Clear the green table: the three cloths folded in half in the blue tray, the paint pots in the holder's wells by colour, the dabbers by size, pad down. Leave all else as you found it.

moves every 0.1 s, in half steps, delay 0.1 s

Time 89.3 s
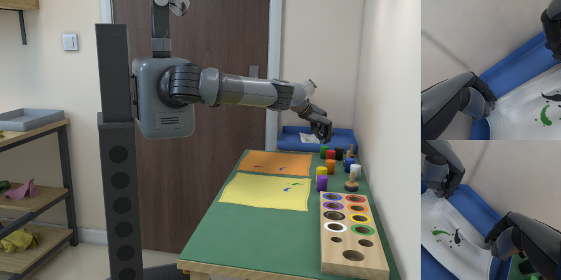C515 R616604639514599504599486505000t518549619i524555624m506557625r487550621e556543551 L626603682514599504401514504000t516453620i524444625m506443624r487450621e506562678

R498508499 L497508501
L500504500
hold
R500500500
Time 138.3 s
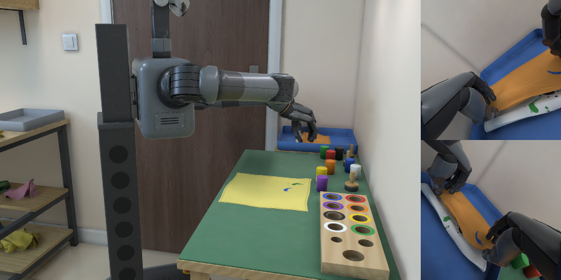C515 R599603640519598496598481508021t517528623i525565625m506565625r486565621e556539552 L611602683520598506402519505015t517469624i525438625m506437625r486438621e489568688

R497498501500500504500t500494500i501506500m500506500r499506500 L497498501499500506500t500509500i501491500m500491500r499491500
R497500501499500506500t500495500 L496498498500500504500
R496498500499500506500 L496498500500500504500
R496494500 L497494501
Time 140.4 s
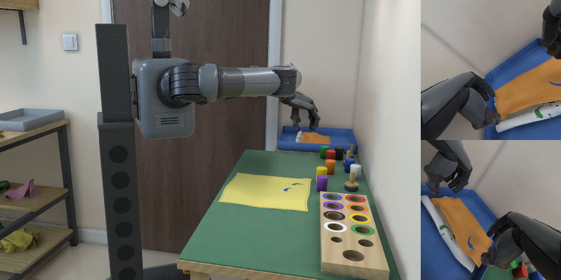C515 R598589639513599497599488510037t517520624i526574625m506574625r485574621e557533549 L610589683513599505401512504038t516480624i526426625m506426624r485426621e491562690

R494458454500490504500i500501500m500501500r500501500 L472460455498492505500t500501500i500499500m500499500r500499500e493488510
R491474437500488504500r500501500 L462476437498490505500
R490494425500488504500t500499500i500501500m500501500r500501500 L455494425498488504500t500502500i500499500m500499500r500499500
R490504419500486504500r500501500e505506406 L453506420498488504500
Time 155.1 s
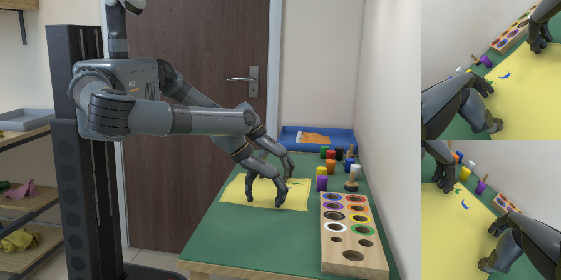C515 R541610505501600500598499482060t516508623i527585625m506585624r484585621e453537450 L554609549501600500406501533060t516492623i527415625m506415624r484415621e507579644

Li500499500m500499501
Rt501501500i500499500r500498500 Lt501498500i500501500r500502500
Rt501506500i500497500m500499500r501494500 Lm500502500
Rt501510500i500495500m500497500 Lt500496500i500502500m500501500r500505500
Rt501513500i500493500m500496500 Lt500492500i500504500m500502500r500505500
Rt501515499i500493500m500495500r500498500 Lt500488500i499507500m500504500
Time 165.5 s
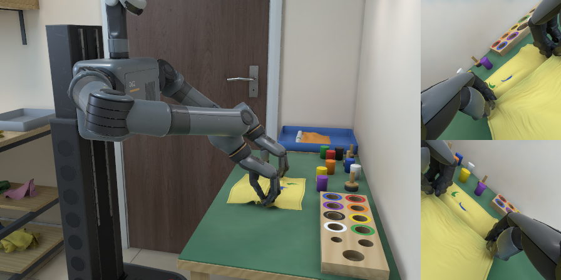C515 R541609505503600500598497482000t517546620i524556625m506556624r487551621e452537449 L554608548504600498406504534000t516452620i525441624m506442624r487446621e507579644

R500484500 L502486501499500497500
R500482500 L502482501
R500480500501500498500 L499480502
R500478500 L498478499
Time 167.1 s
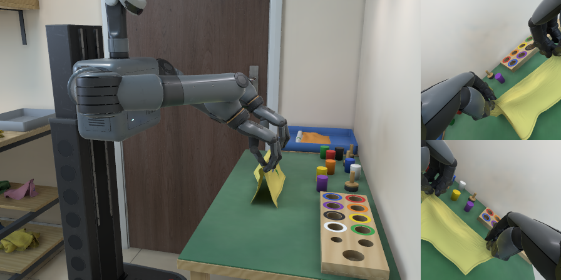C515 R541585505509600498598491482000t517546620i524556625m506556624r487551621e448526448 L554584548509600497406509533000t516452620i525441624m506442624r487447621e513572641

R500450500500500496500 L500452500
R500452500 L500452500499500497500
R500454500501500498500 L500454500e516478494
R500458500499500497500 L500458500501500498500
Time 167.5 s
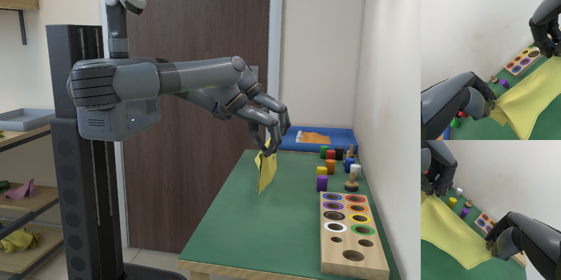C515 R541573505511599498598489482000t517546620i524556625m506556624r487551621e446523448 L554572548511599496406512533000t516452620i525441624m506442624r487447621e516569639

R500464500 L500464500499500497500
R500470500501500498500 L498470499499500497500
R499476502501500498500 L499476502
R498482499 L500482500
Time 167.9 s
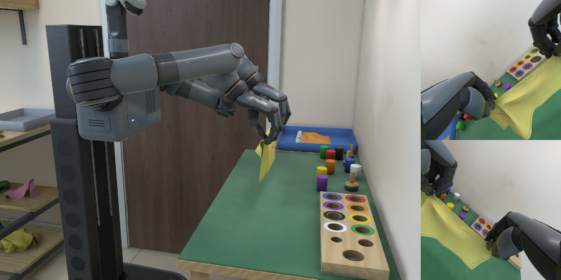C515 R541565505513599498598487483000t517546620i524556625m506556624r487551621e446520448 L554564548512599495407513533000t516452620i525442624m506442624r487447621e518565637

R500488500 L500488500
R500492500 L500492500
hold
hold
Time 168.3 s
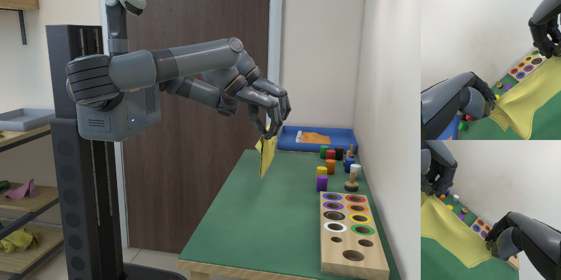C515 R541562505513599498598487483000t517546620i524556625m506556624r487551621e445519448 L554561548513599495407513533000t516452620i525442624m506442624r487447621e519564636

hold
hold
hold
hold
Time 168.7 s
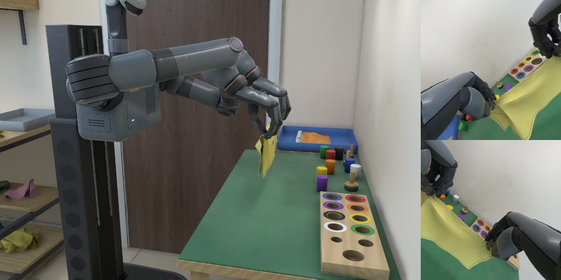C515 R541562505513599498598487483000t517546620i524556625m506556624r487551621e445519448 L554561548513599495407513533000t516452620i525442624m506442624r487447621e519564636

hold
hold
hold
hold
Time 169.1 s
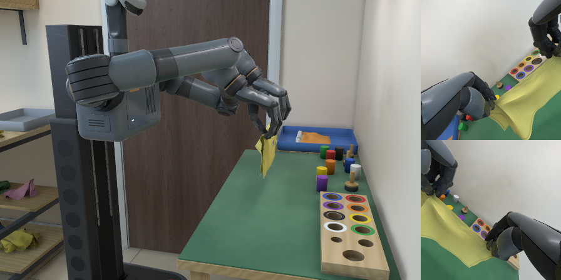C515 R541562505513599498598487483000t517546620i524556625m506556624r487551621e445519448 L554561548513599495407513533000t516452620i525442624m506442624r487447621e519564636

hold
hold
hold
hold
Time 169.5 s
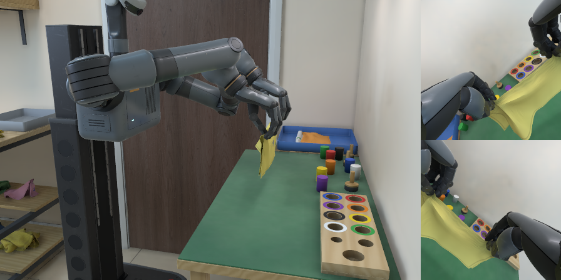C515 R541562505513599498598487483000t517546620i524556625m506556624r487551621e445519448 L554561548513599495407513533000t516452620i525442624m506442624r487447621e519564636

hold
hold
hold
hold
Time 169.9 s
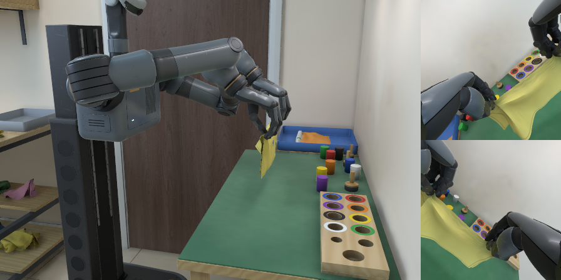C515 R541562505513599498598487483000t517546620i524556625m506556624r487551621e445519448 L554561548513599495407513533000t516452620i525442624m506442624r487447621e519564636

hold
B501500504
B505500513
B512500527
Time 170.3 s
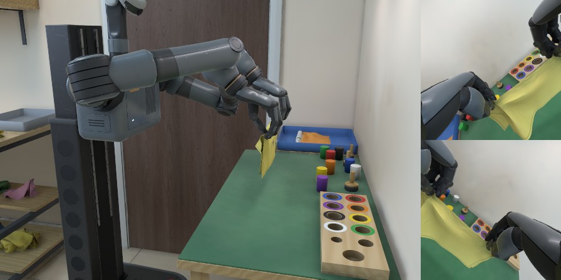C515 R541562505513599498598487483000t517546620i524556625m506556624r487551621e446519448 L554561548513599495407513533000t516452620i525442624m506442624r487447621e519564636

B518501541
R505502502 L505502502500500500500 B522501554
L505502504 B526502562
R501498503 B530502568
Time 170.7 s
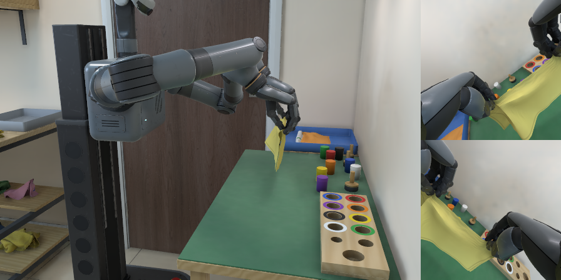C515 R557562520513599500599487496000t516546620i524556625m506556624r487551621e466519450 L565561564513599497403514520000t516452620i525441624m506442624r487447621e518564645

B532502573
L501500503 B533502575
R499500502 B533502575
B531502572
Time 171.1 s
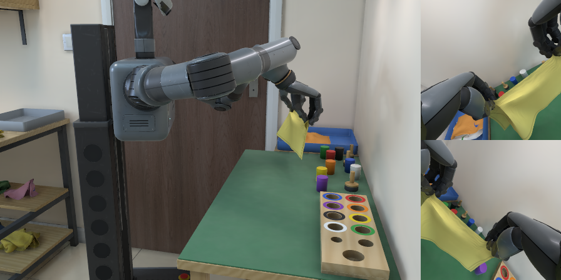C515 R577562545513599502598487515000t516546620i524556625m506556624r487551621e505519460 L576561590514599500401514502000t516452620i525441624m506442624r487447621e514564663

R497498501 B528502566
B525502557
B521501545
L499500497 B515501532
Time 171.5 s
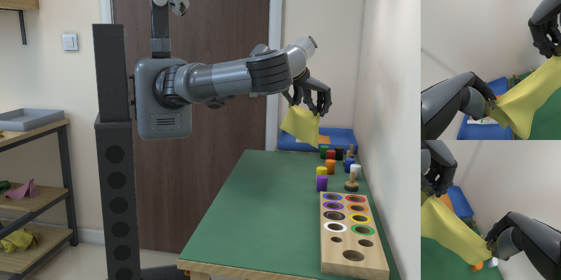C515 R593562578512599505592487536000t516546620i524556625m506556624r487551621e539519478 L582561622513599503403514480000t516452620i525441624m506442624r487447621e506564678

R498498495 B509501520
L497496497
R498498495 L498496495
hold
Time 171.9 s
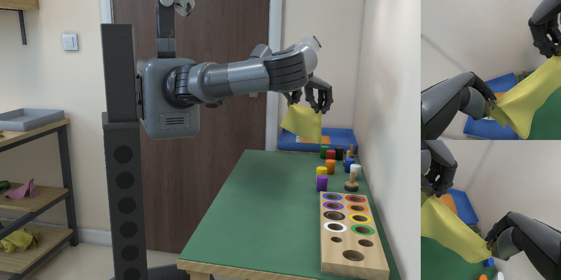C515 R596562586512599505590487541000t516546620i524556625m506556624r487551621e549519485 L583561629513599503404514475000t516452620i525441624m506442624r487447621e503564682

hold
hold
hold
hold
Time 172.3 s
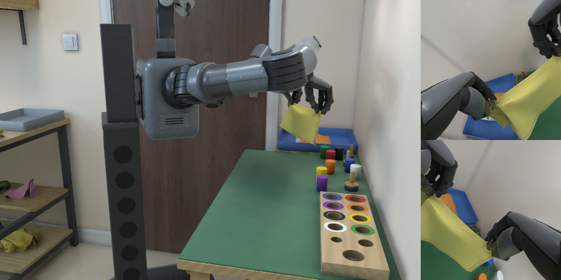C515 R596562585512599505591487540000t516546620i524556625m506556624r487551621e549519484 L583561628513599503404514475000t516452620i525441624m506442624r487447621e504564682

B500500500
hold
hold
hold
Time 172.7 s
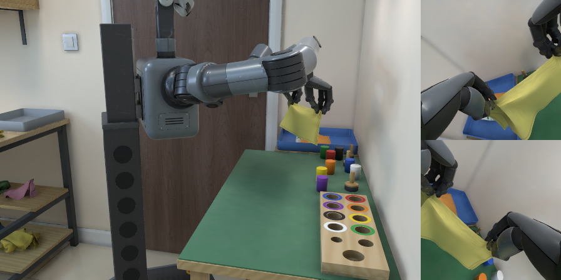C515 R596562585512599505591487540000t516546620i524556625m506556624r487551621e549519484 L583561628513599503404514475000t516452620i525441624m506442624r487447621e504564682

hold
hold
hold
hold
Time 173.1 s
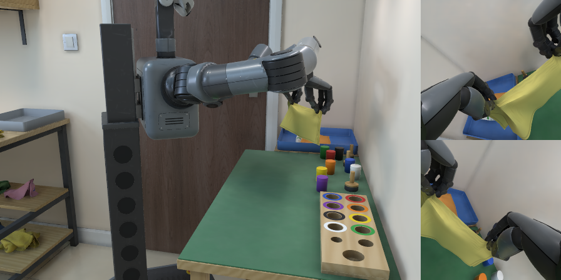C515 R596562585512599505591487540000t516546620i524556625m506556624r487551621e549519484 L583561628513599503404514475000t516452620i525441624m506442624r487447621e504564682

hold
hold
hold
hold
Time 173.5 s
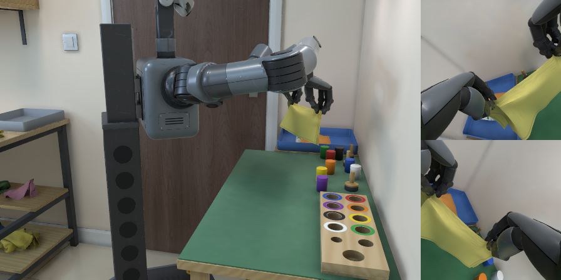C515 R596562585512599505591487540000t516546620i524556625m506556624r487551621e549519484 L583561628513599503404514475000t516452620i525441624m506442624r487447621e504564682

hold
hold
hold
hold
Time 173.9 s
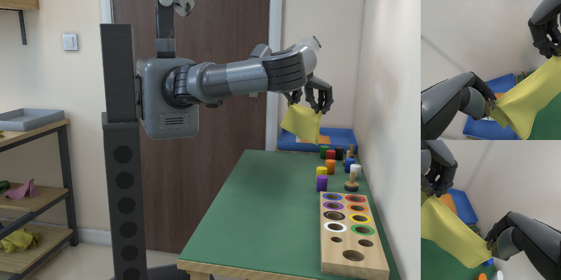C515 R596562585512599505591487540000t516546620i524556625m506556624r487551621e549519484 L583561628513599503404514475000t516452620i525441624m506442624r487447621e504564682

hold
hold
hold
hold
R499500502 L501500503
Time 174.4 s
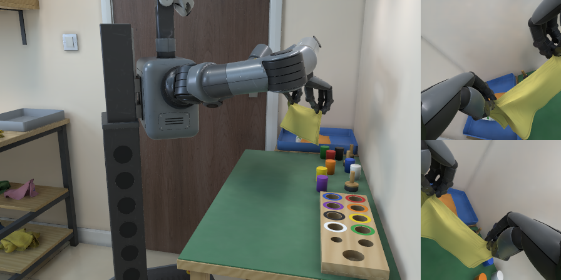C515 R596562585512599505591487540000t516546620i524556625m506556624r487551621e549519484 L583561628513599503404514475000t516452620i525441624m506442624r487447621e504564682

R499500506500502500500 L502500505
R500502511500504500500 L503502512500502500500
R499504517500504500500 L505504518500504500500
R497504521498504499500 L509504524500504500500
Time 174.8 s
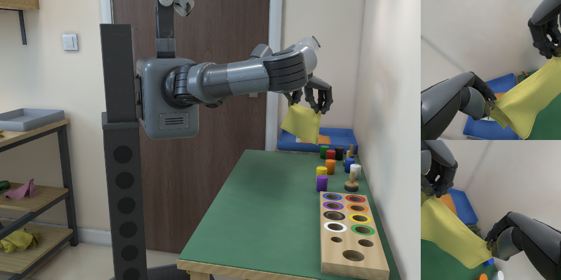C515 R596562586512599505591487539000t516546620i524556625m506556624r487551621e550519486 L583561629513599503404514476000t516452620i525441624m506442624r487447621e503564682

R498504525498506499500 L511504529500504500500
R497506531500508500500 L512508536502506501500
R497508536501510498500 L514508541502506501500
R496510542499510497500 L516508547501508498500
